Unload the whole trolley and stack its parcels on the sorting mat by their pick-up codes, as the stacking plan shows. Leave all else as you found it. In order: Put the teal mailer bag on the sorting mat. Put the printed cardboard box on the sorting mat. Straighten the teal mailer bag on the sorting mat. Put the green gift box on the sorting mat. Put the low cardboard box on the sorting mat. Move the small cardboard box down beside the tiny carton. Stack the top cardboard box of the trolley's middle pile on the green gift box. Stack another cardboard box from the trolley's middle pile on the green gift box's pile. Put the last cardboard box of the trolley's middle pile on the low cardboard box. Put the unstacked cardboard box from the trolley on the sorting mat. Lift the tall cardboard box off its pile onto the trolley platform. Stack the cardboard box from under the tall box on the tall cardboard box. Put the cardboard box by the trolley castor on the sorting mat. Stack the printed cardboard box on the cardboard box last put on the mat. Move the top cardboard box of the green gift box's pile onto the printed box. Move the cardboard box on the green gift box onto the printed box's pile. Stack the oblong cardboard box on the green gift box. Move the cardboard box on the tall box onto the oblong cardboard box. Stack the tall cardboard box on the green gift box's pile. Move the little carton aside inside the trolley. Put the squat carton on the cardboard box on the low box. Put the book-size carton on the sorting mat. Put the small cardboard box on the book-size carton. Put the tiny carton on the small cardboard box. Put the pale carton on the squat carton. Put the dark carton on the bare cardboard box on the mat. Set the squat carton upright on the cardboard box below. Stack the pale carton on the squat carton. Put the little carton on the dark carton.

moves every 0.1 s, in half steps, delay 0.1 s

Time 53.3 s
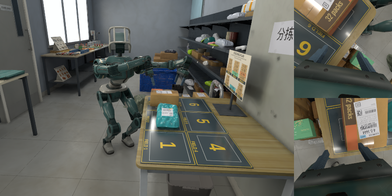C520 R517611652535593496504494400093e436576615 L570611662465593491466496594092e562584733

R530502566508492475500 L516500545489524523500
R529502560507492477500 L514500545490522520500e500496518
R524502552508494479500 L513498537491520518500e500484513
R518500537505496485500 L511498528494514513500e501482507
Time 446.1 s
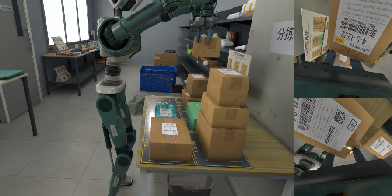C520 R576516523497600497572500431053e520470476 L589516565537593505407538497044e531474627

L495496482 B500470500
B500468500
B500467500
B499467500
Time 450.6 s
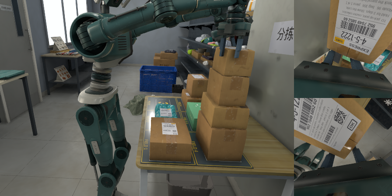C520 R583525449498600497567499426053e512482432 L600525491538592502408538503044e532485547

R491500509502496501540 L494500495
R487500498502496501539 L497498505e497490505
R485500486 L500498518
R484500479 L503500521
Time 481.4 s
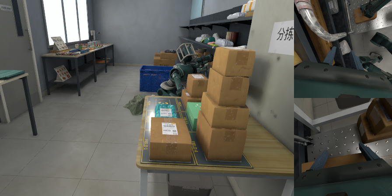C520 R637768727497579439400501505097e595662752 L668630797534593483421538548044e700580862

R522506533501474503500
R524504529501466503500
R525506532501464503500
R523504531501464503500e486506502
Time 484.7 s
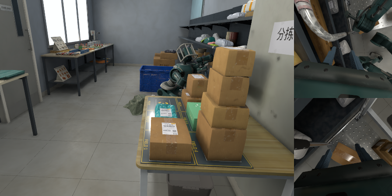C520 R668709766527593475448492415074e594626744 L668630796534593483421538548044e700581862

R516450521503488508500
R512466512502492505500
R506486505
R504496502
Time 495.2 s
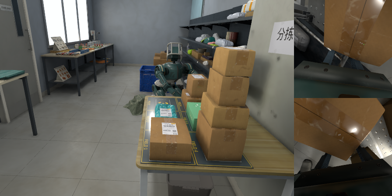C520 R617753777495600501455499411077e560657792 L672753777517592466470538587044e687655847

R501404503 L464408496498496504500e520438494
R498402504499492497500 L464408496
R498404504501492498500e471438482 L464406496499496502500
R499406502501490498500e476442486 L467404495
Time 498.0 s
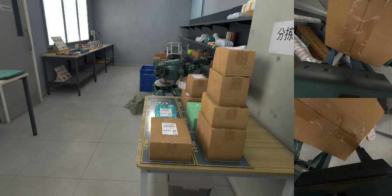C520 R596633770496600501472500404073e528595790 L651633780522593470455537581044e687590853

R512496508
R512494508
R512490508e506488501 L487490496e491490496
R511478510e506478501 L487478496e491478496
R511466510e506466501 L486464498e493466497
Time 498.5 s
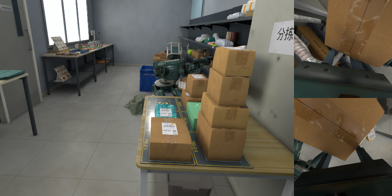C520 R596633770496600501472500404073e528595790 L651633780522593470455537581044e687590853

R514456509e506458501 L486454498e493458497
R514448509e508452502 L486446498e491452496
R512442508e508450502 L486442498e490450497
R511446510e508452502 L486446498e491452496
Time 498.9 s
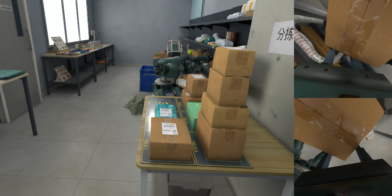C520 R596624770496600501472500404073e528586790 L651624780522593470455537581044e687582853

R513454511e506456501 L486454498e491456496
R514456509e506456501 L487456496e491456496
R512456508e506456501 L487454496e491456496
R512456508e506456501 L486454498e491456496
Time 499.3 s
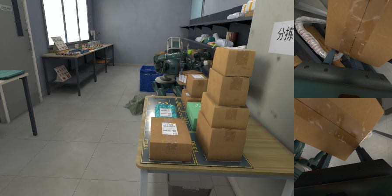C520 R596614770496600501472500404073e528577791 L651614780522593470455537581044e687572853

R511458510e504458500 L486458498e493458497
R513456511e506458501 L486456498e493456497
R514456509e506458501 L487456496e493456497
R514456509e506456501 L487454496e493456497
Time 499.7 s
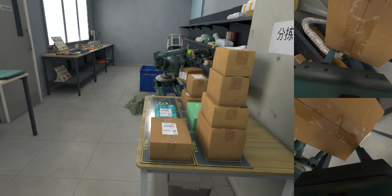C520 R596605770496600501472500404073e528568791 L650605780522593470455537581044e687563853

R512456508e506458501 L486456498e493458497
R511458510e506458501 L486456498e493458497
R511460510e504458500 L486458498e494458495
R514468509e503460499 L486466498e494458495
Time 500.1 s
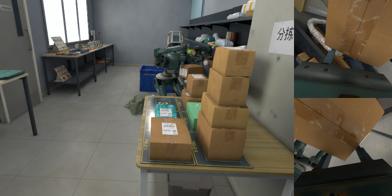C520 R596595770496600501472500404073e528557791 L650595780522593470455537581044e687552853

R514478509e505472498 L487478496e494470495
hold
L486496498499498502500
hold
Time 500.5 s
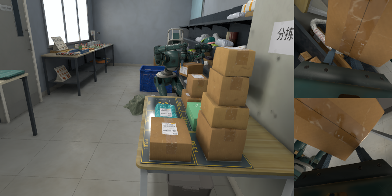C520 R596592770496600501472500404073e528554790 L651592779522593470455537581044e687549853

hold
hold
hold
B500498501
B499495502
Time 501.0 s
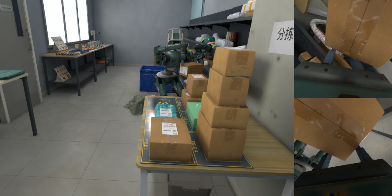C520 R596592770496600501472500404073e528554790 L650592780522593470455537581044e687549853

B498492503
B497490504
B496487505
B496484506
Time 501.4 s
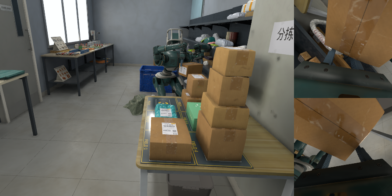C520 R594592770496600501473500404073e525554789 L648592780522593470454537581044e684549854

B495481507
B494478508
B493476508
B493474509
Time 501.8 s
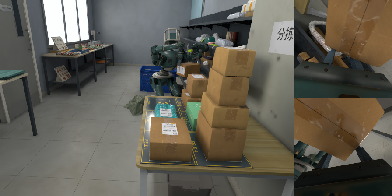C520 R586592768496600501475500403073e517554786 L640592780523593470452537579044e674549855

B493472510
B492470511
B491467512
B491466513
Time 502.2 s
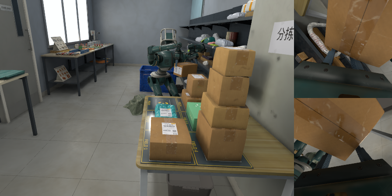C520 R578592767496600501478500402073e510554783 L632592780524593471450537578044e665549855

B491464513
B491464513
R511496510 B490463514
B490462514
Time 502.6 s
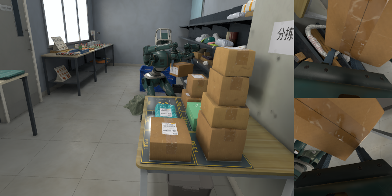C520 R567592764496600501482500402073e499554778 L620592779525593472447537576044e651549856

B490461514
B490461514
B490461514
B490460515
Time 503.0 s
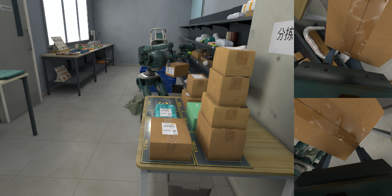C520 R555592761495600500486500401073e486554771 L608592778526593473443537574044e635549856

B489460515
B490462514
B490463513
B490463513
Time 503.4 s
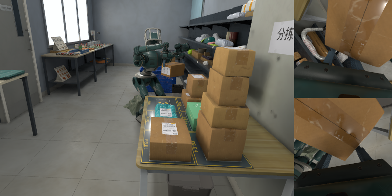C520 R542592757495600500491500400073e471554763 L594592776527593474440537571044e615549856

B490464513
B491465513
B492467512
B492469511
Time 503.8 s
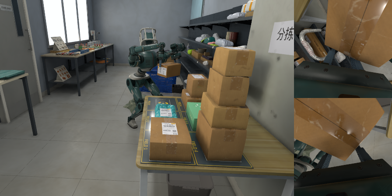C520 R532592753496600500495500400073e461554756 L583592774528593475437537568044e601549855

B492471511
B493473510
B494476509
B494478508
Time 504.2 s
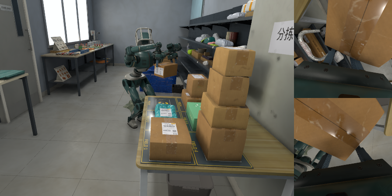C520 R524592749496600500498500400073e453554751 L574592773529593476435537566044e590549853

B494480507
B495483506
B496486505
B497489504
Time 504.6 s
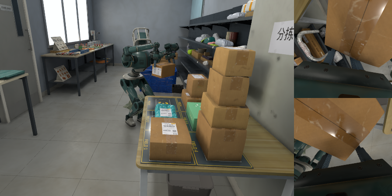C520 R519592747495600500500500400073e448554747 L569592771530593477434537565044e583549852

B498491503
B499494502
hold
B499497495
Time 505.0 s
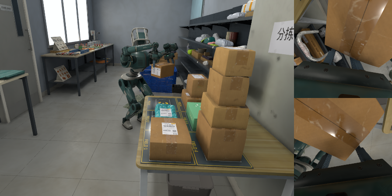C520 R517592746496600500501500400073e446554746 L567592771530593477433537565044e581549852

B498492481
B497484463
B496477449
B495473439
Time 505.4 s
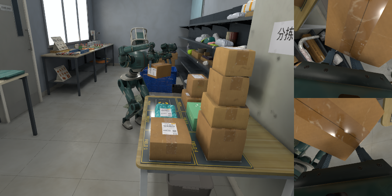C520 R501592739495600500491500400073e429554746 L552592759527593474440537571044e574549838

B494471434
B494472435
B495475441
B496480452
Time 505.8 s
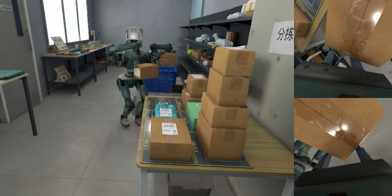C520 R465592730496600501472500404073e397554751 L519592740522593470455537581044e556549813

B497486466
B499493483
B502497496
B506497501
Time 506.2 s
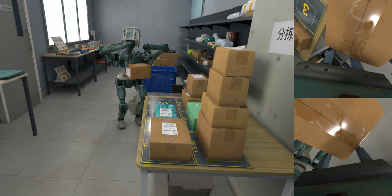C520 R452592729496600501465500406073e386554754 L507592735520593468461537584044e549549806

B512493501
B518488500
B523484500
B528481500
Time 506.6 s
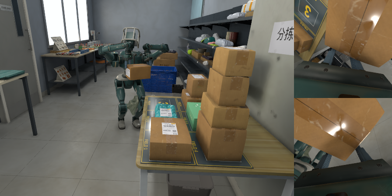C520 R452592722496600501466500406073e385554748 L506592728520593468460537584044e548549801

B533478500
B537475500
B541472500
B545469500
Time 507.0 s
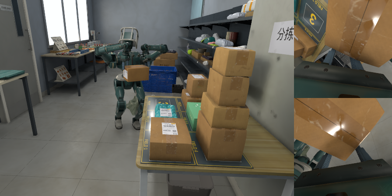C520 R447592705496600501466500406073e381554732 L502592711520593468460537584044e544549785

B548468501
B551466501
B553464500
B555463500
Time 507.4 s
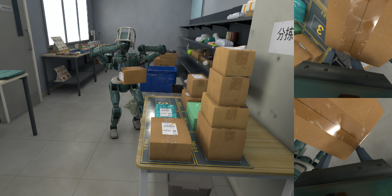C520 R441592680496600501466500406073e374554708 L496592686520593468460537584044e537549760

B556463500
B556462501
B556462501
B556462500
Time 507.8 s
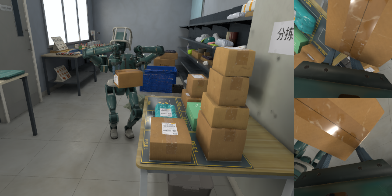C520 R433592651496600501466500406073e367554679 L488592657520593468460537584044e530549732

B555463500
B553464500
B552465500
B549467500
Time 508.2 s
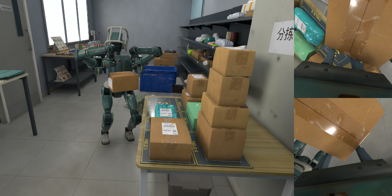C520 R425592619496600501466500406073e358554644 L480592625520593468460537584044e521549697

B546469501
B543472501
B538475500
B533478500
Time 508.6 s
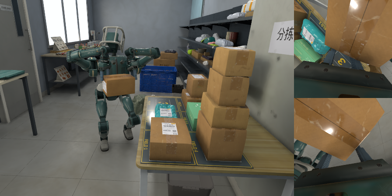C520 R420592599496600502466500406073e354554626 L475592606520593468460537584044e516549679

B529480500
B524484500
B519487500
B513491500
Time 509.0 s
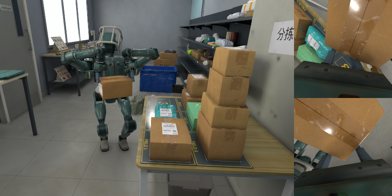C520 R416592584496600502466500406073e349554609 L471592591520593468460537584044e512549662

B507495500
B503498501
B505497506
B511494514
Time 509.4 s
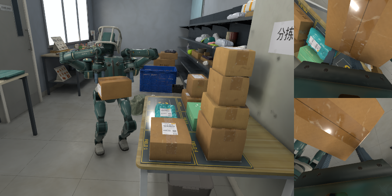C520 R416592582496600501467500406073e349554605 L471592588520593468459537583044e511549660

B518489524
B525485533
B532481541
L487496496 B538479548
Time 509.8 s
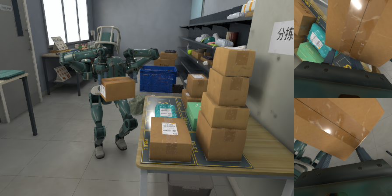C520 R426592571496600501476500403073e357554588 L480592583523593470452538579044e513549658

B544476555
B549474562
B552472566
B555470571
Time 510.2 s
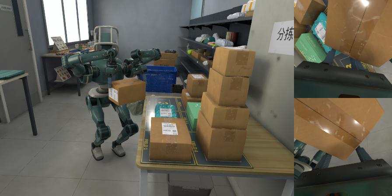C520 R444592554496600500491500400073e370554565 L496592575528593474440537570044e516549655

B558469574
B560468578
B562468580
B563468580
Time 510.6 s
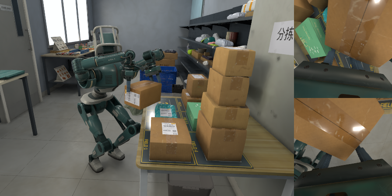C520 R479592535496600499518500402073e409554523 L524592568533593482424537552044e524549650

B562468578
B560468577
B559469575
B556470571
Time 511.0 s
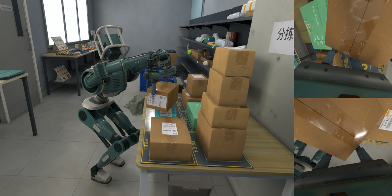C520 R510592527496600498537500407073e439554503 L547592568536593490414537536044e529549649

B551472566
B547475561
B541478553
B535480546
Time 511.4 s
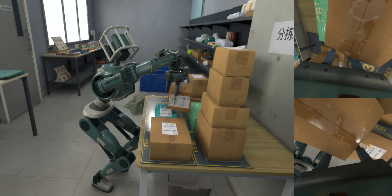C520 R544592525496600497556500417073e485554485 L571592573537593498409537516044e537549648

B529483538
B523486530
B516490522
B510494513
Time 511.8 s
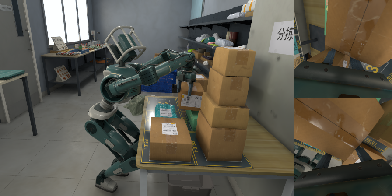C520 R559592526496600497564500423073e504554481 L581592577538593501408537507044e540549648

hold
hold
hold
hold
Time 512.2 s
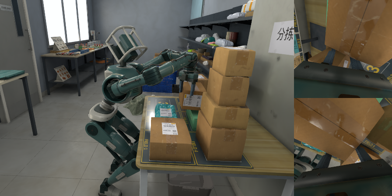C520 R560592527497600497565500424073e506554480 L582592577538593502408537507044e540549648

hold
R510498511 L505496485
R524498509 L518498482498496499500
R544502506501492498500 L535502477
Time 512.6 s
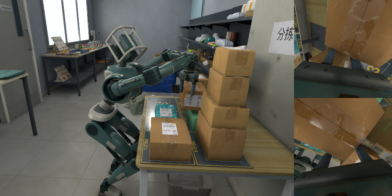C520 R562592526497600497565500424073e507554481 L584592577538593502408538506044e541549647

R558502504 L547504476497494501500
R570504503501492498500 L560508473
R575508501502492496500 L563510470498494499500
R567510503502492496500 L556512471
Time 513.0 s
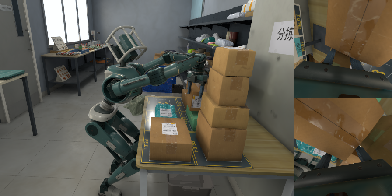C520 R575593523496600496566500425073e512556487 L596594574537593502407537505044e543552642

R553512505 L543514474498496499500
R534516512e516504527 L526518477
R520520514502494496500 L512520479
R510518516 L500520482
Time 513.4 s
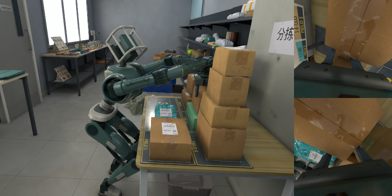C520 R585598521496600496567500426073e518559495 L605599572537593503407537504044e545558634

R505516518 L494516484e498500490
R500512518 L493512483
R499508520 L494510484
hold
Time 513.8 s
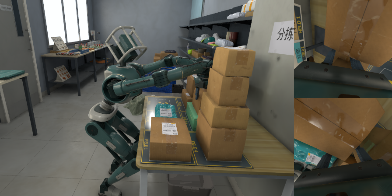C520 R585601521498600496568498426073e518560494 L605601572538593502407538503044e545558634

L496508485
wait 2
R499504515504494502511 L496506489
R494504508 L497506496
R487502498504496502500 L501506507500496500500
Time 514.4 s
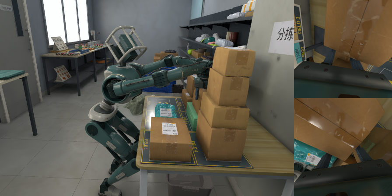C520 R585601521498600496568498427084e517560493 L605601572538593502407538503043e545558635

R484502488 L503504517
R484502483 L505500522
R487498485 L502496519
R494486490 L502486510
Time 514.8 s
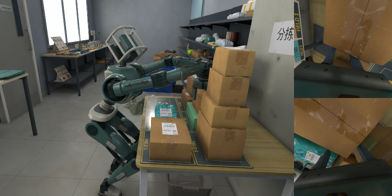C520 R582602519498600497569499428084e515561489 L605602575538593502407538502044e545558638

R497470496 L501472503
R497454501 L497452501
R495444502e495470515 L491440500500498500500
R485448504 L477444498499494502500
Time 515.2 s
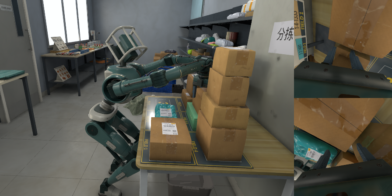C520 R581594518498600498569500428084e515556491 L605594576538593502407538502044e544555637

R473464509 L460456496499490502500
R460490514 L438478495498486504500e486472511
R448510515 L420498495497482505500e489476519
R443524517 L410510494499480506500e490482520
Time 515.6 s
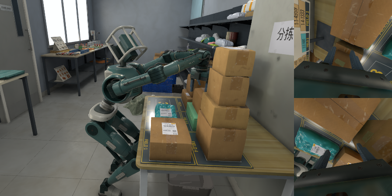C520 R574589520498600497569499428084e510554486 L594587575536593504407536493044e541549639

R442532519 L406516492499478506500e491484514
R440536518 L406518492497478505500e490486511
R439536520 L404518492497478507500e492488507
R441536521 L406520492497478507500e493488501
